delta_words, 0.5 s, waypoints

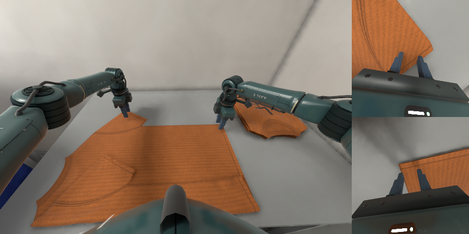R 214 447 447, 0 100 0, 3 0 -100, 35. L -264 447 531, 0 100 0, -4 0 100, 37. Base. Head 0 42. Camera 481, 0 67 74, 100 0 0

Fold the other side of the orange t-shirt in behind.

R down 20 L left 3 down 19 away 5
